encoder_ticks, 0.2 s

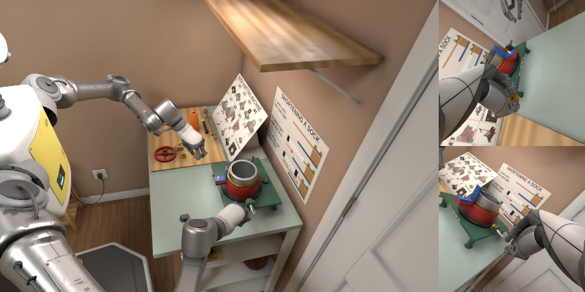R joints 57 75 -94 119 -24 -36 111, 607 -228 138, 39 16 -91, 84 34 42, 7, tips 17 39 135, 26 62 136, 7 62 135, -10 43 72. L joints 43 54 -59 127 37 -62 21, 578 137 128, 21 14 -97, -56 83 0, 17, tips 16 -34 134, 26 -67 135, 6 -68 135, -11 -47 60. Torso joints 738. Base. Camera 345 -651 898, 30 69 -66, 93 -37 4
2691,2904,973,3403,1778,1636,3313,7,17,39,135,26,62,136,7,62,135,-10,43,72,2538,2666,1376,3495,2472,1339,2286,17,16,-34,134,26,-67,135,6,-68,135,-11,-47,60,738,0,0,2048

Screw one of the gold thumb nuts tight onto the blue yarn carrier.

2691,2904,973,3402,1777,1638,3314,6,16,39,135,26,62,136,7,62,135,-10,43,72,2608,2619,1351,3484,2544,1344,2223,3,17,-55,127,24,-58,132,6,-56,130,-11,-46,60,738,0,0,2048
